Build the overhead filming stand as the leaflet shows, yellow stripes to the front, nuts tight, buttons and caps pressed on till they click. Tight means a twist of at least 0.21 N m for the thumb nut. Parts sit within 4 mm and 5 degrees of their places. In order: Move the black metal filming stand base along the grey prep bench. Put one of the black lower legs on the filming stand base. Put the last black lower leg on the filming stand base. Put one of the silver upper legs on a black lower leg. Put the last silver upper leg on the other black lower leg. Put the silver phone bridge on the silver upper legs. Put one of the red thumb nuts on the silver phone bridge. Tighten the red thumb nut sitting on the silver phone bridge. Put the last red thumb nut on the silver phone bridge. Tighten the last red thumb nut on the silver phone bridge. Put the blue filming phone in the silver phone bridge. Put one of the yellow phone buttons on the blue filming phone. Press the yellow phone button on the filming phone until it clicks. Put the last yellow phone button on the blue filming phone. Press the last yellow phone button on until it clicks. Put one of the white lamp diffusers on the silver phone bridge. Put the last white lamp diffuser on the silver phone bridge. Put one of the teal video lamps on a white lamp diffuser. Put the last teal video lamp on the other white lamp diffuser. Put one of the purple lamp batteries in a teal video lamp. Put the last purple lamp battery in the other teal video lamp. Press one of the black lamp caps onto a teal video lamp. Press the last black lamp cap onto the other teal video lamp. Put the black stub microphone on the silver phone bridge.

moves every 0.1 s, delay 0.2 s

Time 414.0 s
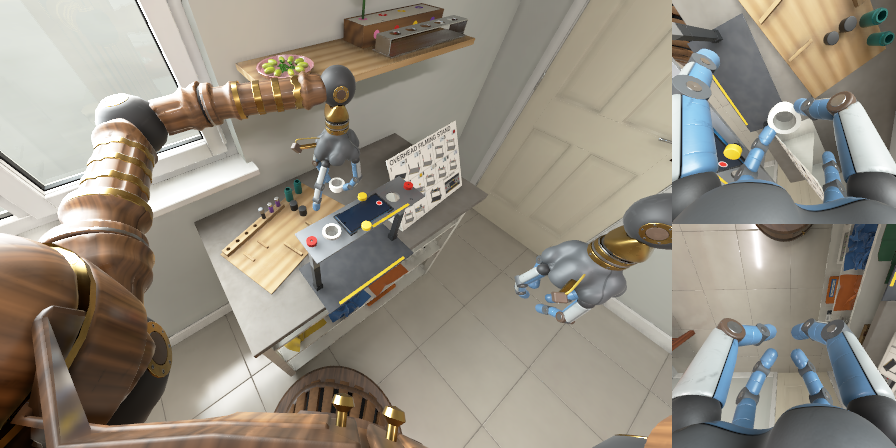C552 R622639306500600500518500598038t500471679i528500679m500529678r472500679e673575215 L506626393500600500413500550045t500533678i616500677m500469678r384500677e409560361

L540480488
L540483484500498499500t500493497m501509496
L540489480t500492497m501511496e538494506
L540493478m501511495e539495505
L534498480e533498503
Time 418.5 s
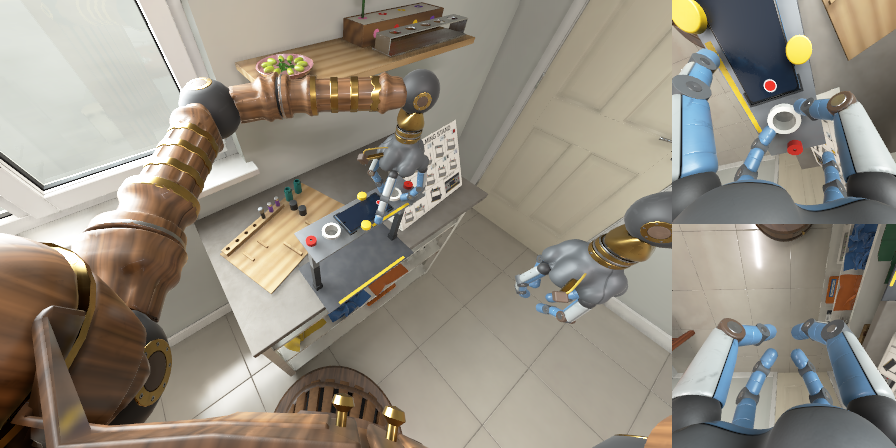C552 R621638306500600500518500598038t500471679i528500679m500529678r472500679e673575215 L543626379500600500411500546044t500532678i616500677m501469678r384500677e439559367

Lt500501500m500499500
Lt500502500m500498500
Lt500502500m500498500
Lt500505500i504500498m500493500r496500498
Lt500507500i515500492m500491500r484500491
Lt500508500i520500488m500491500r483500491
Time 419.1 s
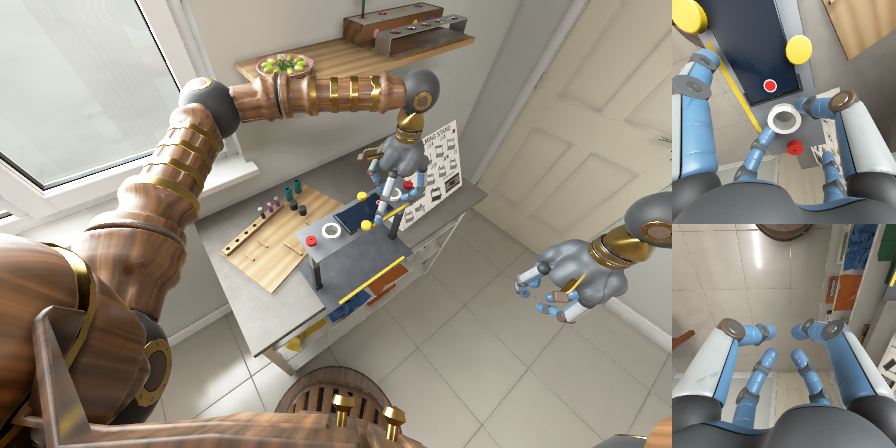C552 R621638306500600500518500598038t500471679i528500679m500529678r472500679e673575215 L543626379500600500411500546049t500535678i616500677m500467678r384500677e439559367

Lt500506501i520500488m499493501r483500490
L499499499t500502501i518500487m499497501r482500487
L499495499t500497500i510500492m500505499r488500490
L499490499t500489496i501500499m500516494r497500498
L499484499t500483493i495500504m500525489r505500504
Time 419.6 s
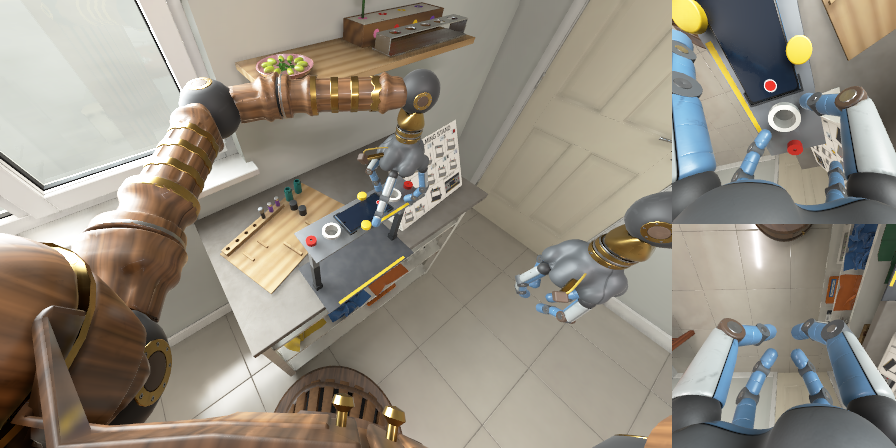C552 R621638306500600500518500598038t500471679i528500679m500529678r472500679e673575215 L543626379500600500411500546067t500544679i641500662m500457679r363500665e439559367

L498481499t500501501i504500496m500496502r497500497
L498486499i508500493
Lr494500495
Li505500496m500494502
Li502500498
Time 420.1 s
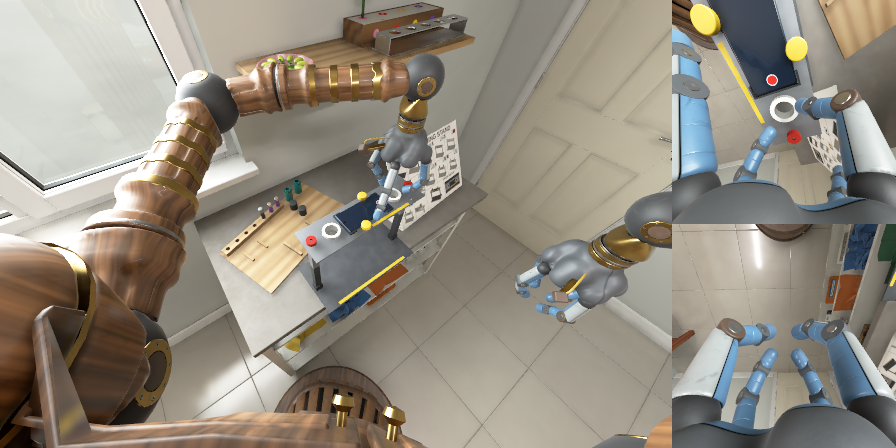C552 R621638306500600500518500598038t500471679i528500679m500529678r472500679e673575216 L543619379500600500411500546057t500539678i642500661m500462678r356500659e439556366

hold
hold
Lt500503501i499500501m500497501r502500501
Lt500518505i491500507m500482505r509500507
Lt500543506i479500515m500458505r521500514
Lt500553501i470500518m500444500r529500517
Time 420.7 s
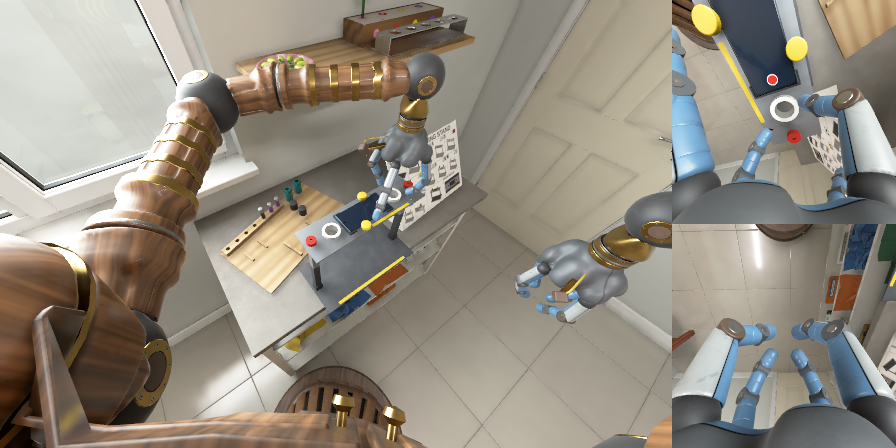C552 R621638306500600500518500598038t500471679i528500679m500529678r472500679e673575215 L543619379500600500411500546065t500542679i645500658m500458680r356500659e439556366

Lt500547495i473500514m500448495r527500514
Lt500528494m500468494r517500508
Lt500515496
Lt500507498
hold
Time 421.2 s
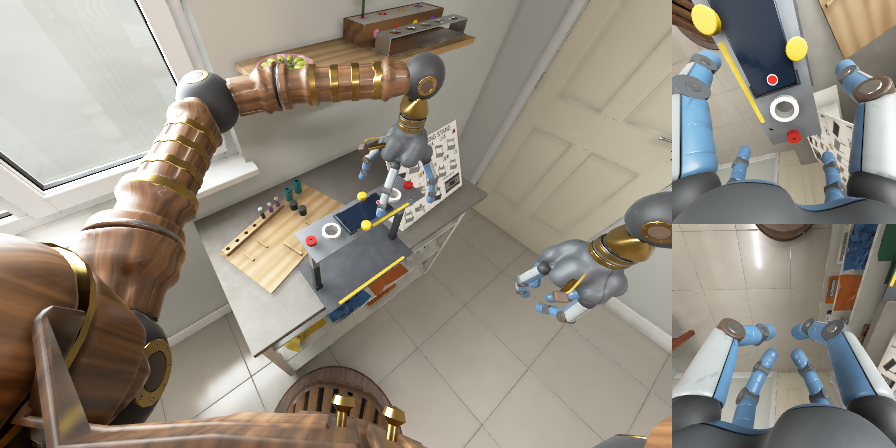C552 R621638306500600500518500598038t500471679i528500679m500529678r472500679e673575215 L543619379500600500411500546191t500605680i613500678m500395680r387500677e439556366

Lt500499500
L495498500t500488500i494500500m500505500r506500500
L488497503t500486500i489500500m500510500r511500500
L479497508500499500500t500489500i488500500m500512500r512500500
L470496512t500493500i488500500m500511500r512500500e478497498
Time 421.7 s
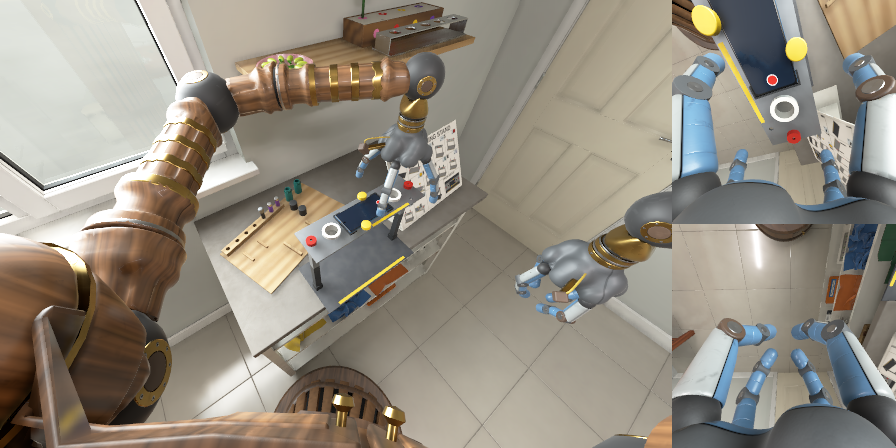C552 R621638306500600500518500598038t500471679i528500679m500529678r472500679e673575215 L542619379500600500411500546190t500604679i607500679m500394679r394500679e437556366

L462496515500498500500t500495500i488500500m500511500r512500500e469495496
L456497518500496500500t500495500i488500500m500511500r512500500
L453499519500495500500t500495500i488500500m500511500r512500500
L453500518500495500500t500493500i488500500m500511500r512500500e464501492
L455504516500495501500t500492500i488500500m500511500r512500500
